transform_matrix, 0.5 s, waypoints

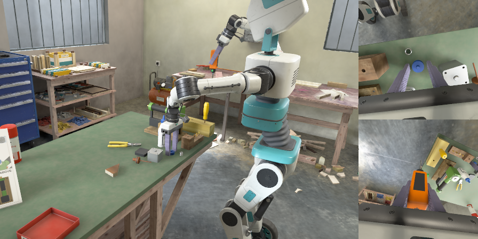R 428 -194 1166, 42 7 -91, -17 99 0, 42. L 424 270 767, 0 0 -100, 5 100 0, 52. Base. Camera -213 1430 1429, 43 -83 -35, -88 -48 5
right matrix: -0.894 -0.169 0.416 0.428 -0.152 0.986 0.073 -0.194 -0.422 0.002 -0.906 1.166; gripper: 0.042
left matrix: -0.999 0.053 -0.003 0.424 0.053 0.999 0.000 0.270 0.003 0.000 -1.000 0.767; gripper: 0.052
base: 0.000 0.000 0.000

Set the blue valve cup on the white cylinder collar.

right matrix: -0.893 -0.169 0.417 0.427 -0.152 0.986 0.073 -0.194 -0.423 0.002 -0.906 1.167; gripper: 0.032
left matrix: -0.999 0.053 0.000 0.425 0.053 0.999 -0.001 0.270 0.000 -0.001 -1.000 0.766; gripper: 0.050
